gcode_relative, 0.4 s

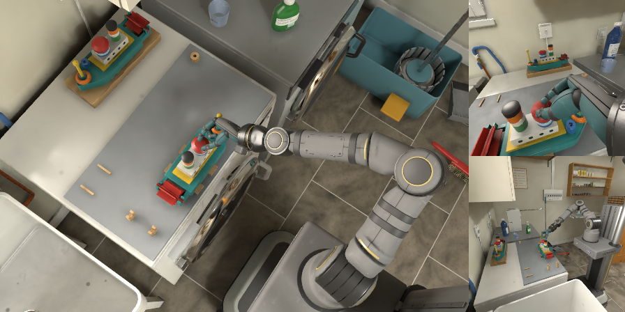R 500 -102 128, 42 67 -62, 84 -55 -2, 6, tips 10 24 106, 13 49 105, 5 36 62. Base. Camera 244 220 1264, 14 -28 -95, -82 -57 5

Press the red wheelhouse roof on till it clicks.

G91 G1 X-3.5 Y-4.7 Z26.3 A-0.4 B0.0 C-1.2 S31.6
M100 (thumb) 3.1 -12.8 -2.1
M100 (index) -0.2 19.2 -3.4
